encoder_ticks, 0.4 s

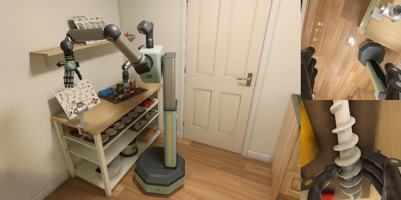R joints 89 66 -125 108 -48 -8 -19, 432 -355 44, 7 11 -99, -83 56 1, 36, tips 0 -26 146, 23 25 147, 0 28 147, -23 27 147. L joints -20 142 17 88 -79 48 -159, 496 459 489, 0 0 -100, 0 -100 0, 126, tips 0 76 145, 23 -74 147, 0 -74 147, -23 -74 147. Torso joints 842. Base. Camera -232 1555 886, 17 -89 -42, -98 -17 -5
3057,2799,626,3275,1502,1952,1837,36,0,-26,146,23,25,147,0,28,147,-23,27,147,1822,3662,2240,3049,1154,2596,234,126,0,76,145,23,-74,147,0,-74,147,-23,-74,147,842,0,0,2048

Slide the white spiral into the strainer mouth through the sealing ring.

3057,2798,626,3275,1502,1952,1837,18,0,0,134,23,7,141,0,10,142,-23,7,141,1822,3662,2240,3049,1154,2596,234,126,0,76,145,23,-74,147,0,-74,147,-23,-74,147,842,0,0,2048
